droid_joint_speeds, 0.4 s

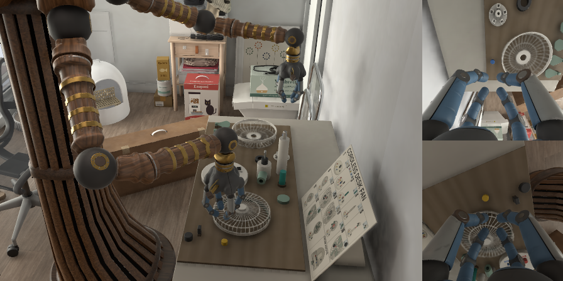R joints 72 54 -109 109 50 -86 -71, 546 -298 898, 0 1 -100, -43 91 1, 33, tips 0 -26 179, 26 0 178, 0 26 179, -26 0 179. L joints 47 63 -79 68 61 -89 64, 790 406 1001, 0 0 -100, -70 -71 0, 33, tips 0 26 179, 26 0 178, 0 -26 178, -27 0 178. Torso joints 534. Base. Camera 623 -1470 1886, -9 85 -52, 99 10 0

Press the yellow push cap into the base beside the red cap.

[0.08, 0.00, -0.08, -0.30, 0.01, 0.25, -0.34, 0.83, 0.000, 0.000, 0.000, 0.000, 0.000, 0.000, 0.000, 0.000, 0.000, 0.000, 0.000, 0.000, 0.00, 0.00, 0.00, 0.00, 0.00, 0.00, 0.00, 0.83, 0.000, 0.000, 0.000, 0.000, 0.000, 0.000, 0.000, 0.000, 0.000, 0.000, 0.000, 0.000, 0.000, 0.000, 0.000, 0.000]
